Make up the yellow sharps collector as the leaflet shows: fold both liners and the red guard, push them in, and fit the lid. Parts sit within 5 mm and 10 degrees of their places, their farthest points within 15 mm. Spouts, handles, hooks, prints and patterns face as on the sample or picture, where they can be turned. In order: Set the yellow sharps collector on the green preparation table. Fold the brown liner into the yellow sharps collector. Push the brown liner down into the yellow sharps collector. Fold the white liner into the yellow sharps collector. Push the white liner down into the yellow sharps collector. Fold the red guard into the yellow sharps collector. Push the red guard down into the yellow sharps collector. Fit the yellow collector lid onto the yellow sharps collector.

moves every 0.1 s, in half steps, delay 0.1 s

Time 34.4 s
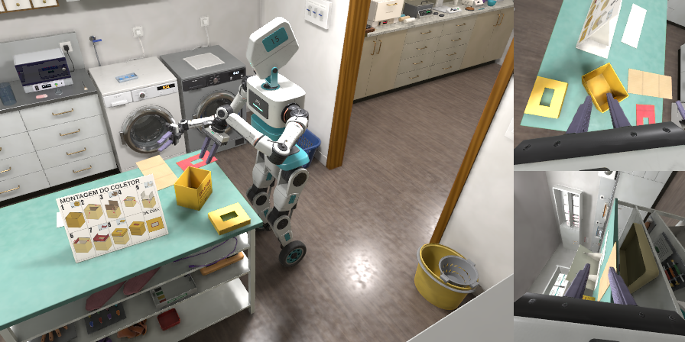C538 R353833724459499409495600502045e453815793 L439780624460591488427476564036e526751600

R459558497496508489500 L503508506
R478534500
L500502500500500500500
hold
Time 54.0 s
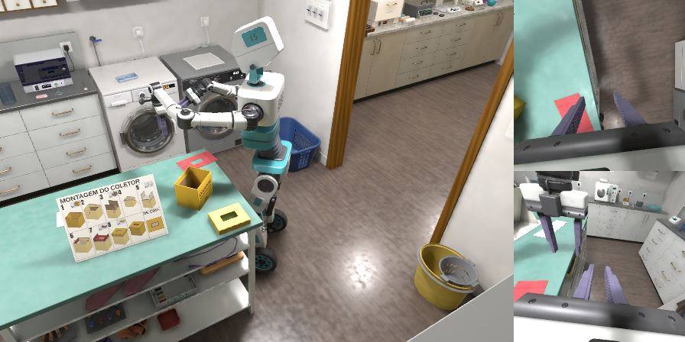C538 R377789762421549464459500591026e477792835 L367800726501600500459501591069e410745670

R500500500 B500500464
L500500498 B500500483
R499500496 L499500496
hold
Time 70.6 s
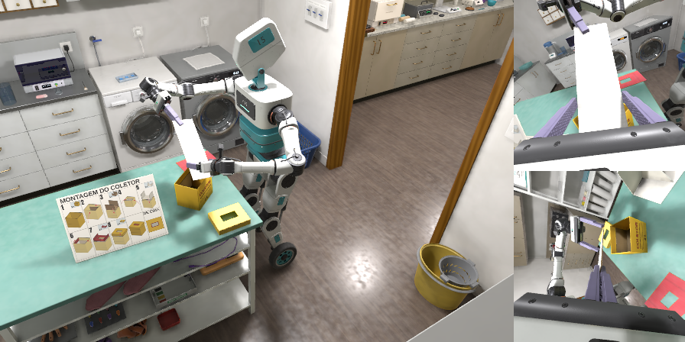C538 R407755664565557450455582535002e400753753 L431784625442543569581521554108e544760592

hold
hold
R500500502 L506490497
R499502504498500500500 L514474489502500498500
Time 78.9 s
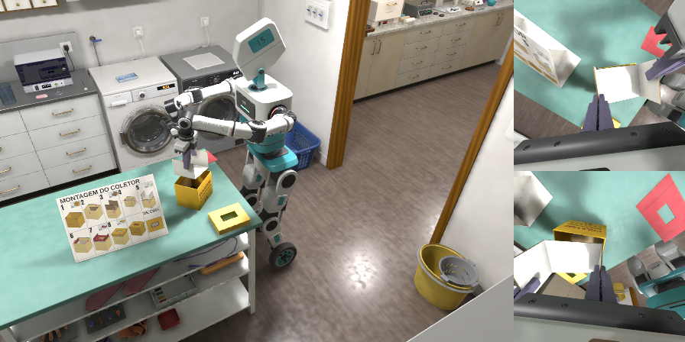C538 R425785643534593485533503594002e415745723 L421778606491599507534497594002e500727604

R500500500500500498500
hold
hold
hold
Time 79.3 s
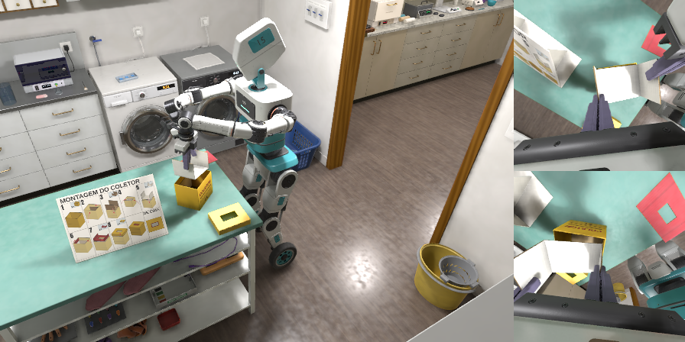C538 R425785643534593485533503594002e415745723 L421777606491599506534497594002e500726604

R502504500 L500504500
R502508500498498500500 L502508500
R502514500 L502512500502498502500
R502518500 L502514502
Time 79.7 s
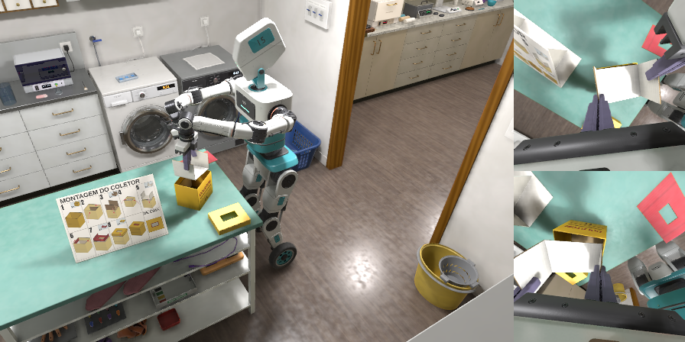C538 R425786643534593485533504594002e415746724 L421779606491599506533497594002e501727604

R502524500 L500522502
R500530500 L498530500
R500534498502500500500 L498534500498500502500
R502536498 L500536502
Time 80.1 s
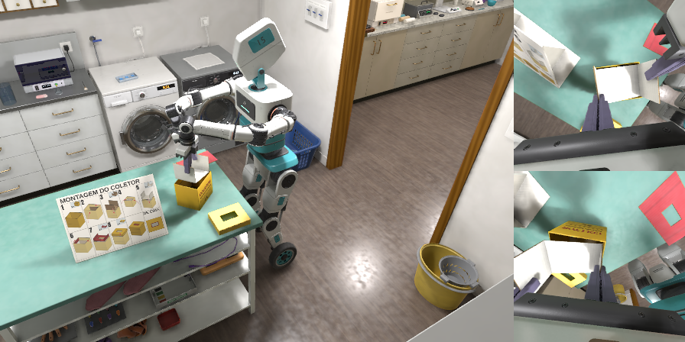C538 R425792643534593485533504594002e414749725 L421784606491599507533497594002e501729602

R501536496504500497500 L501536504496498503500
R499534496504500497500 L501536504496498503500
R500524498 L498534502
R502512500 L498534500
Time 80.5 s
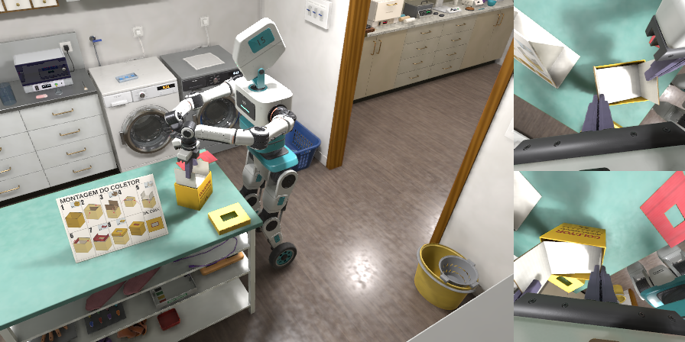C538 R425800642535593488533500594002e415752723 L421792607489599504533500594002e503732601

R502506500 L498532500
R502506500 L498532500
R502508500 L498534500
R502508500 L498530500
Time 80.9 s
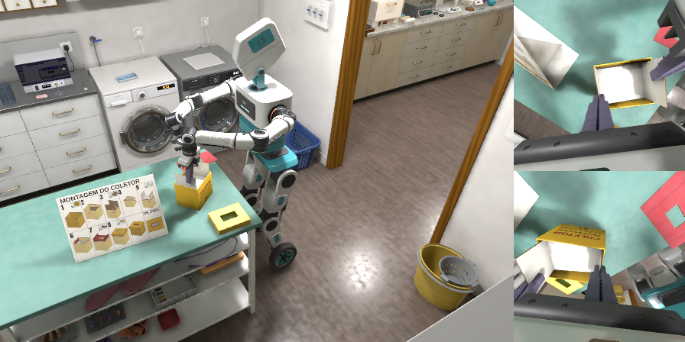C538 R425802643534593488533500594002e415753723 L421799606489599504533500594002e504735600

L498518502
L498506502
hold
hold
R502498498500498498524 L500498500500498500540
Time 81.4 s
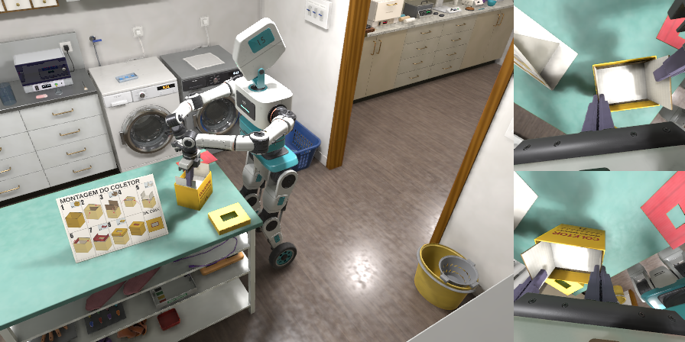C538 R425803643534593488533500594002e415754724 L421803606489599504533500594002e504737599

L500498502500498500540
R502498500498500500500 L498498502500500502540
L498498502500500502540
L500500500500498500540
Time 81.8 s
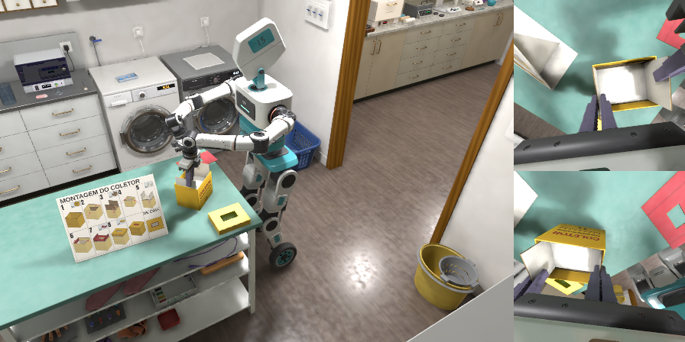C538 R426802643534593487533501594021e415754724 L421803606489599504533500594029e504737599

L500500498502498500540
L500500498502500500540
L500500500500500500540
L500500500500500500530
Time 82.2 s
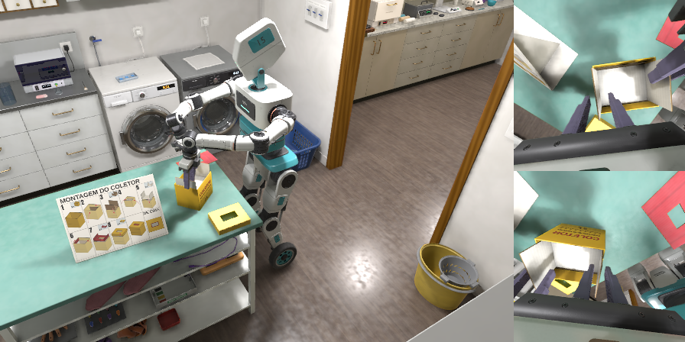C538 R425802643535593487533501594026e415754724 L421803606489599504532500595065e504737599

hold
R498496500
R489474504
R481452509 L499502504498500498500
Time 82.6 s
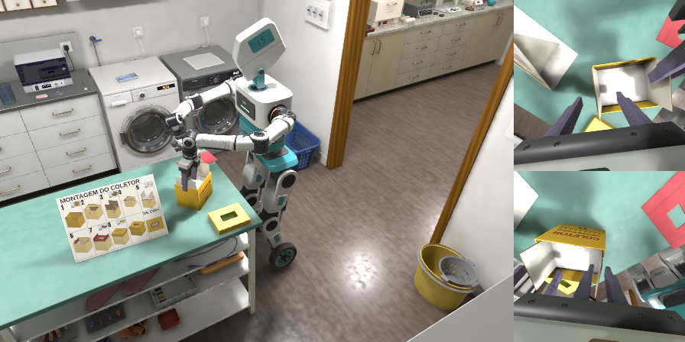C538 R425802643535593487533501594026e414753724 L421803606489599504532500595084e504737599

R491446530 L490516524496500489500
R502452546 L483536544494500481500e441500533
R506472544 L484562537495500485500e448514528
R509492527 L491582518497500492500e470528515
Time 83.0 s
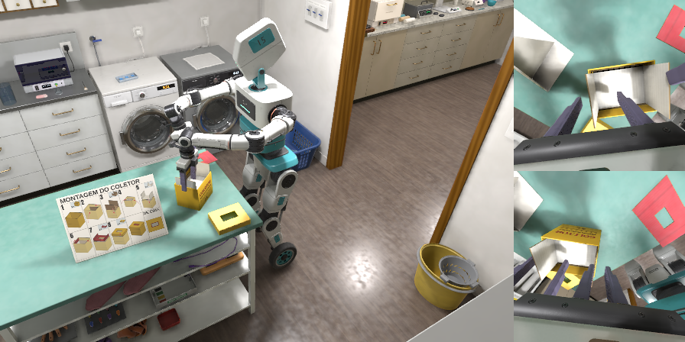C538 R424791650534593487533501594026e410750731 L419808612498600501533500595084e494739604

R512502512 L499592504e485538505
R508500509 L500590500e496544499
R504498509 L498582500e492540501
R503500508 L498574500
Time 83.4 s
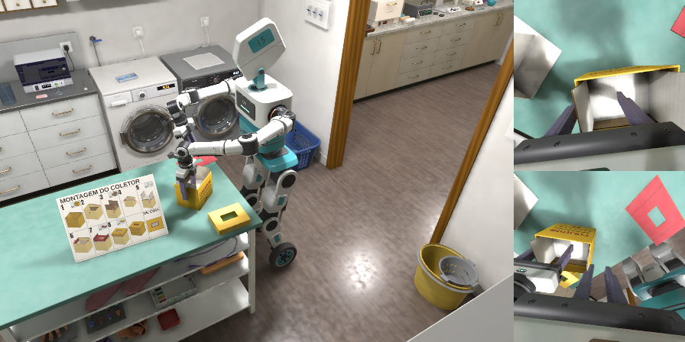C538 R425790653534593487533501594026e408751733 L418825613500600500532500595084e492745605

L500552500
L502532500
L500514500
hold
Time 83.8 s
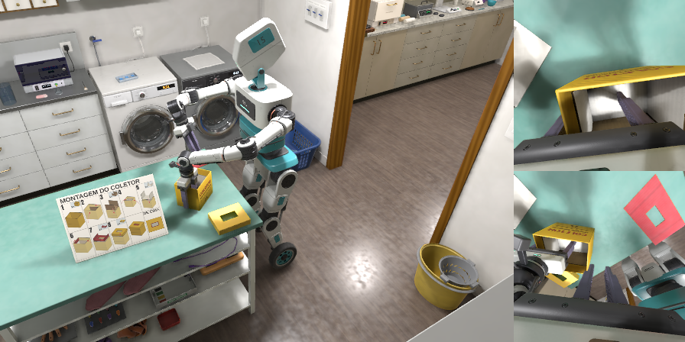C538 R426790654534593487533501594026e408751734 L418837614500600500532500595084e491751606

hold
L500478498
L500454498
L500432500
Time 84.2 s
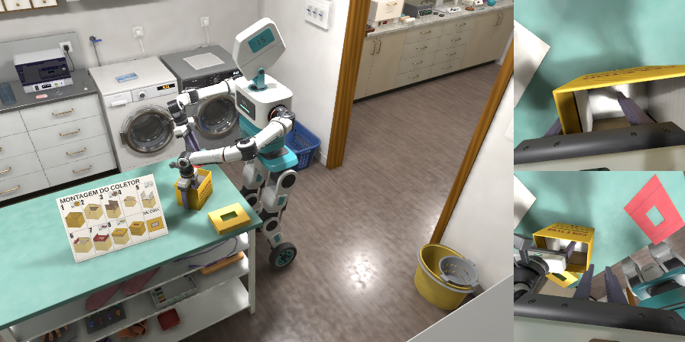C538 R426790654535593487533501594026e408751734 L418835613499600500532500595084e491749605

L500422502
L500416502
L500416500
L500416500
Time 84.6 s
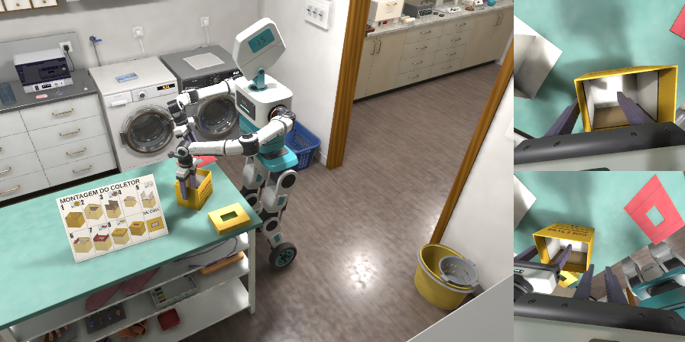C538 R426790654535593487533501594026e408751734 L418820614499600500532500595084e493743605

L502420500
L500432500
L500448500
L500472500
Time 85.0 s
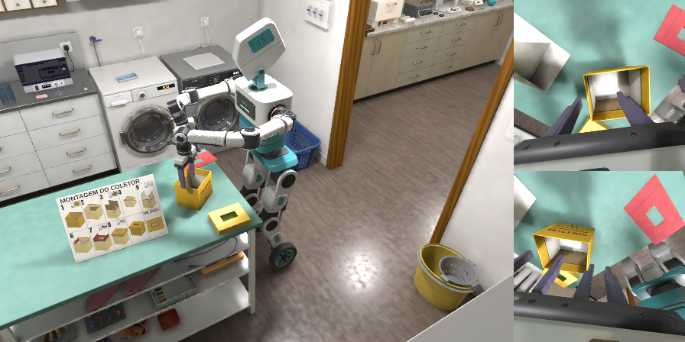C538 R426790654535593487533501594026e408751734 L418803614499600500532500595084e493736606

hold
L500500500
hold
B500500499
B500500489
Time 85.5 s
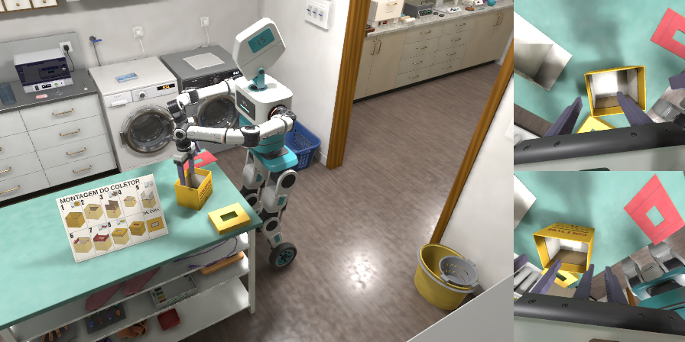C538 R426790654535593487533501594026e408751734 L418799614500600500533500595084e493734606

B500500472
R498500502 L496500503 B500500456
R497500505 B500500447
L498500502 B500500448
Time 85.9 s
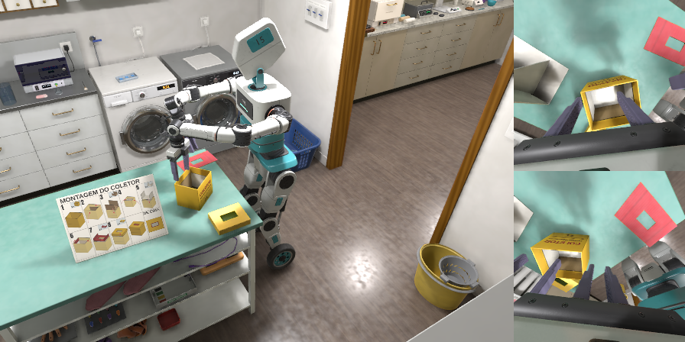C538 R419790663533593484542501591026e409751742 L408799624500600500541500591084e484734608

B500500459
B500500477
L502500498
R503500495 L503500495
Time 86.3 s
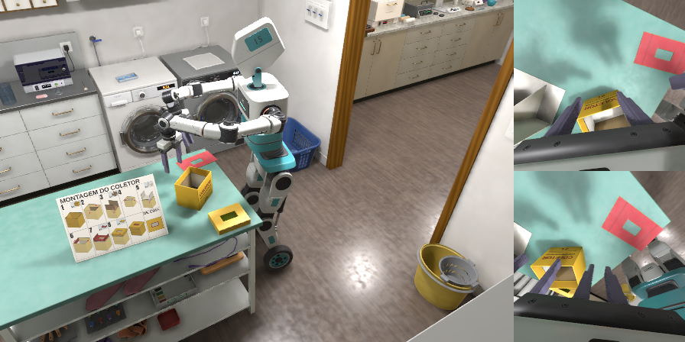C538 R413790674531593480551501586026e411751756 L397799636500600500551500586084e469734614

hold
R500500500
hold
hold
